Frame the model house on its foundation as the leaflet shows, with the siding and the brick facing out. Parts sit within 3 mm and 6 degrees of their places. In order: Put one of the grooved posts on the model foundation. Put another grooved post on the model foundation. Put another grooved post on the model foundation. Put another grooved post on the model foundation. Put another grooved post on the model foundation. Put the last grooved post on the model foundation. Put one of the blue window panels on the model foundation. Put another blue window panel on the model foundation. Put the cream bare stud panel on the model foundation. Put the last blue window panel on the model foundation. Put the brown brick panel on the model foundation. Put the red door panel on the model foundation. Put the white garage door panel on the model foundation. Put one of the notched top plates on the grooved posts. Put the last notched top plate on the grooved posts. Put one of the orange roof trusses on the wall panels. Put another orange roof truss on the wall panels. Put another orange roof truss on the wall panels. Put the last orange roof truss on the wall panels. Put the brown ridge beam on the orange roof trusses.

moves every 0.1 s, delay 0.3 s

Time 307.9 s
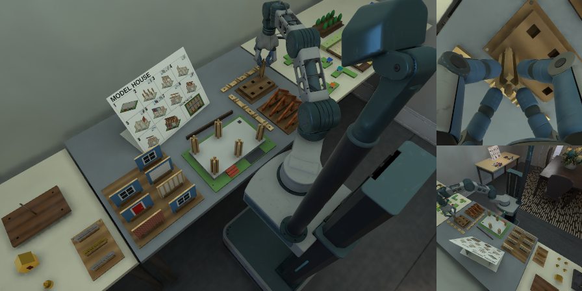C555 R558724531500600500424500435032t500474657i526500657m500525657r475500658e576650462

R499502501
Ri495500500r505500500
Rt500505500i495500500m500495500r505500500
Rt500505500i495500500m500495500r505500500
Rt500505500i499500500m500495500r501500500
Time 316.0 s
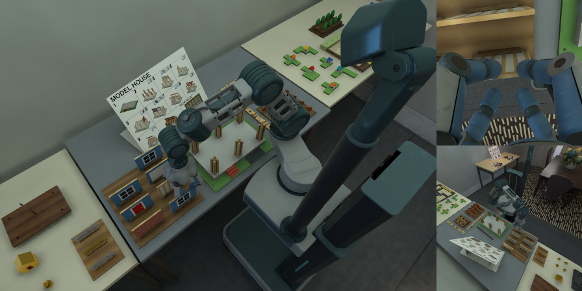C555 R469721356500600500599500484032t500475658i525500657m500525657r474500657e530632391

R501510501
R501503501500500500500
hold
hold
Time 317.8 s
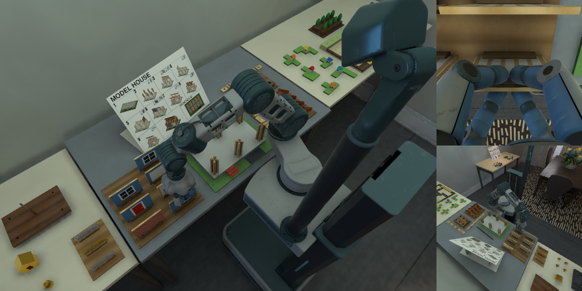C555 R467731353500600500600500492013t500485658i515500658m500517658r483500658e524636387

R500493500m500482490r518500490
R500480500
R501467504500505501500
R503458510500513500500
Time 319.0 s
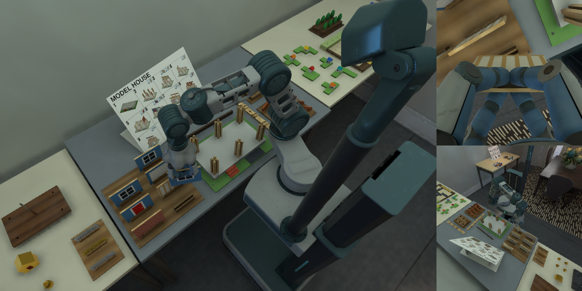C555 R471705365499600500580500440008t500488657i513500656m500515657r485500657e535627395

R507486523500531499500e513500509
R507488524500531499500
R507490523500530499500
R507492523500530500500
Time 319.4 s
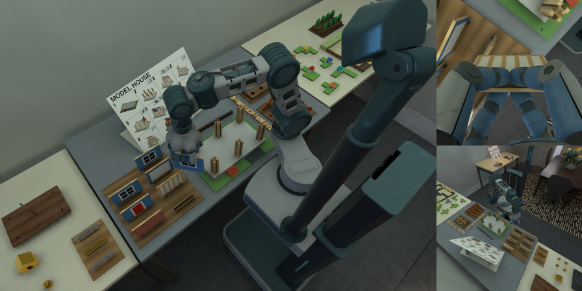C555 R474698375499600499546500411008t500488657i513500656m500515657r485500657e541625400

R507494523500530500500
R508495523500530499500
R508497523500531499500
R507497523501531499500
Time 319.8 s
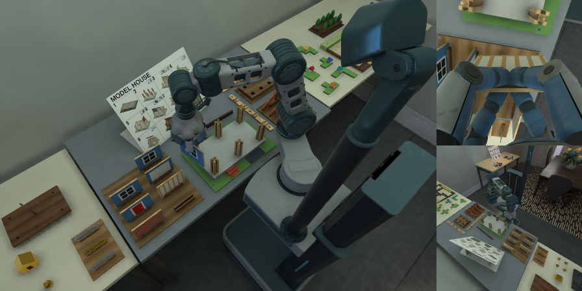C555 R477694385499600499504500400008t500488657i513500656m500515657r485500657e546624404

R507497523501530500500
R507497523500530500500i485500492m499482490r519500489
R507498523500531500500m499482490
R507498524500531500500m499482490
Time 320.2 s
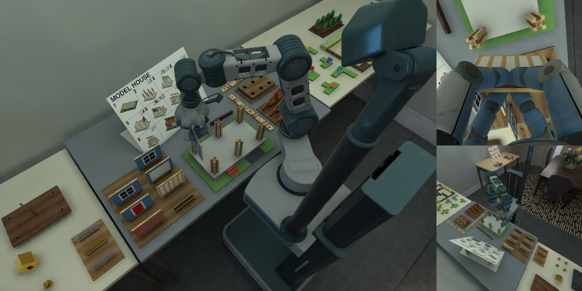C555 R480692395500600500460500408008t500488657i513500656m500515657r485500657e550623407

R507499523500530500500m499482490
R507499523500530500500m498482490
R507499523500530500500t500512494m498482490
R507499523500531500500m498482490
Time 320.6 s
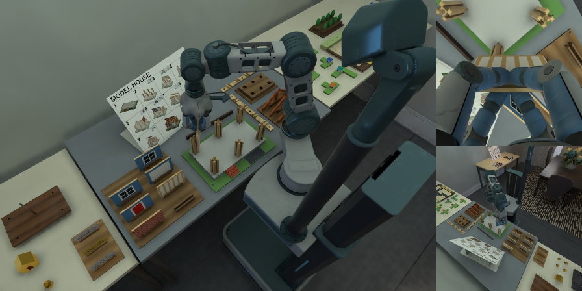C555 R482692403500600500428500431008t500488657i513500656m500515657r485500657e554623409

R507500523500530500500m498482490
R507502523500530500500m498482490
R506506519500525500500m498482490
R505511514500518500500m498482490
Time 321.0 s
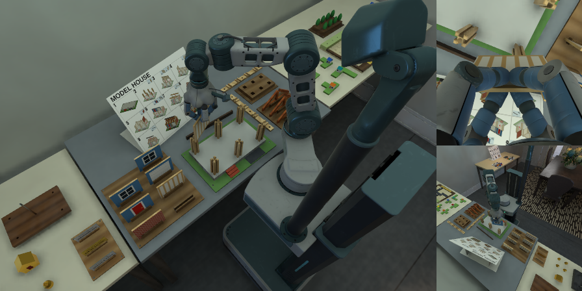C555 R486691414500600500403500474008t500488657i513500656m500515657r485500657e557622411

R503510508500510500500i486500492m498482490
R501505503500505500500m498482490
Rm498482490
Rm498482490
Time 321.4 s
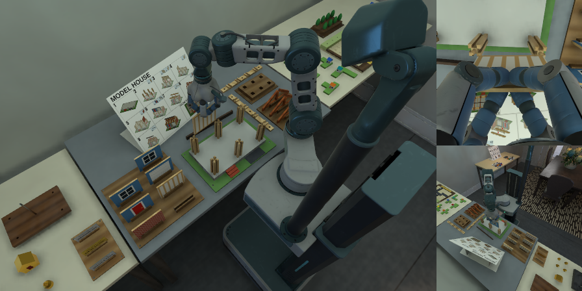C555 R488695421500600500400500506008t500488658i513500656m500515657r485500657e559623413

Rm498482490
R500501500m498482490
R501505500501500499500m498482490
R501509500m498482490
R500511499500501499500m498482490
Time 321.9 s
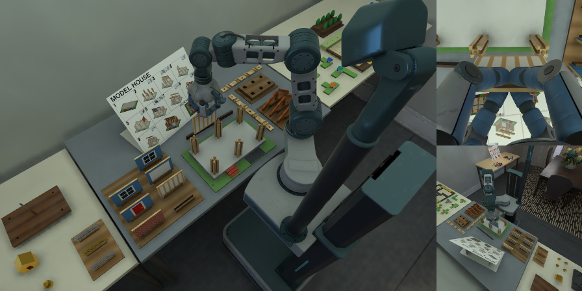C555 R488695422500600500400500509008t500488658i513500656m500515657r485500657e559623413

R501514500m498482490
R501520500m498482490
R500527500m498482490
R500533500t499512493m498482490
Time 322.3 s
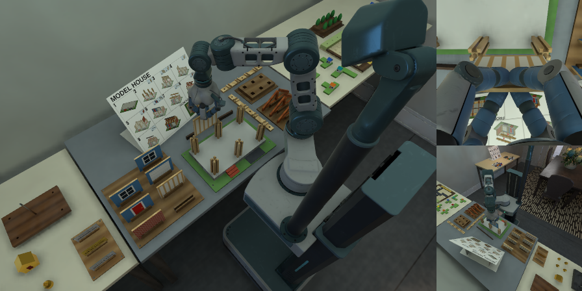C555 R488699422501600500400501509008t500488658i513500656m500515657r485500657e558623413

R500537500t499512493m498482490
R500538500m498482490
R500535500t499512494m497482490
R500526500t499512494m497482490
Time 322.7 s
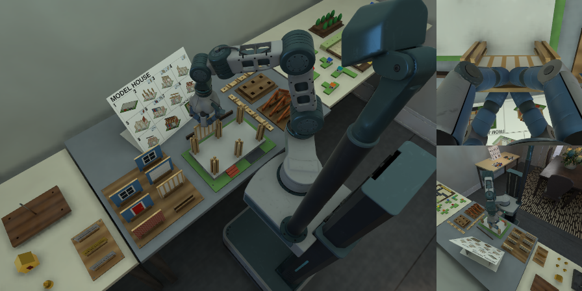C555 R488711422501600500400501509008t500488657i513500656m500515657r485500657e556624413

R501517500t499512494m497482490
R501508500t499512494m497482490e501509498
Rt499512494m497482490
R501500500t499512494m497482490
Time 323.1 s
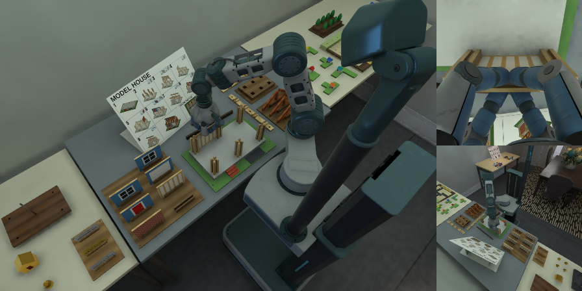C555 R488725422501600500400501509008t500488657i513500656m500515657r485500657e551626414

Rt499512494m497482490
Rt499512494m497482490
Rt500506497i493500496m499491495r510500495
Rt500500499i499500500m500499500r501500500
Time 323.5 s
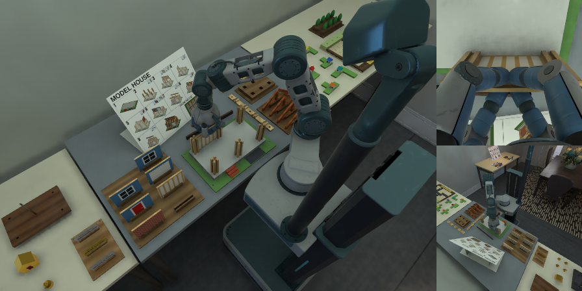C555 R488726422501600500400501509008t500488657i513500656m500515657r485500657e552628413

R500499500t500498500i502500500m500502500r498500500
Rt500496500i504500500m500504500r496500500
Rt500490500i509500500m500509500r491500500
Rt500489499i510500500m500509499r491500499
Rt500493500i507500501m500505500r495500500
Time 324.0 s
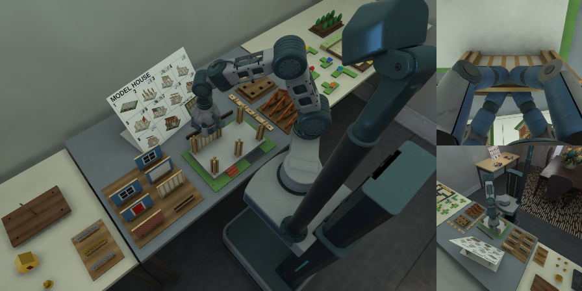C555 R488726422501600500400501509012t500486658i515500657m500517658r483500658e552628413

R500498500t500498500i502500501m500501500r499500500
R500488500t500501500m500498500r502500500
R502476501i499500500r502500500
R508465507t500501500m500499500
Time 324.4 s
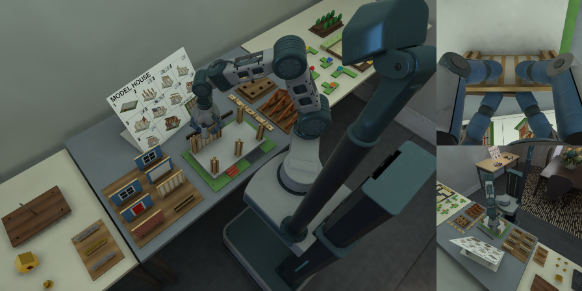C555 R488726422501600500400501509030t500476657i524500657m500525657r475500657e552628413

R516459513
R523458519
R528460522
R529461524500500500500
